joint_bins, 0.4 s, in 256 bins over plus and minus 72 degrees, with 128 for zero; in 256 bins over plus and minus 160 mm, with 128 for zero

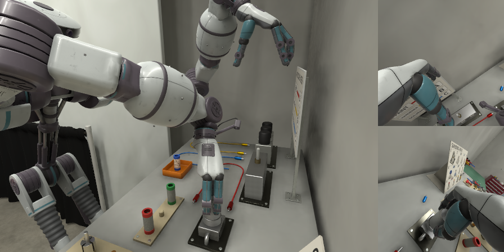R joints 129 14 -118 92 -99 95 -38, 751 -25 969, -1 0 -100, 39 -92 0, 48, tips 21 24 153, 30 92 154, 5 92 155. L joints 108 32 -40 90 52 -109 35, 819 205 1333, 0 0 -100, -100 0 0, 119, tips 22 14 152, 30 -130 154, 6 -130 154. Torso joints 463. Base. Camera 940 -489 1334, -46 84 -29, 88 47 -4

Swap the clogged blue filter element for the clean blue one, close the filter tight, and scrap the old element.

133 146 123 150 95 86 69 103 128 128 128 128 128 128 128 128 128 128 128 128 128 128 128 128 255 128 128 128 128 128 128 128 128 128 128 128 128 128
